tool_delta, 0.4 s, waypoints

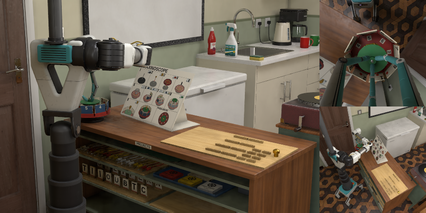R -364 613 2563, 1 100 -1, -71 1 71, 19, tips 0 -17 199, 13 7 198, -15 7 199. Base. Camera 1543, 0 25 97, 100 0 0

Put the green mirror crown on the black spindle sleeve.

R501500505500500500498t500499500i501500500m499500500 B500500500
